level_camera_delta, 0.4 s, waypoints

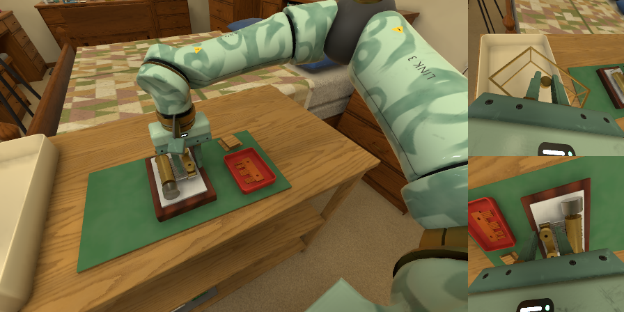R -106 334 304, 0 100 0, -91 0 -41, 35. L -522 230 155, -7 57 82, 100 0 8, 21. Base. Head -31 45. Camera 1224, 0 71 71, 100 0 0

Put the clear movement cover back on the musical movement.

R500500500500496500483 L500499500500500500479 B500500500
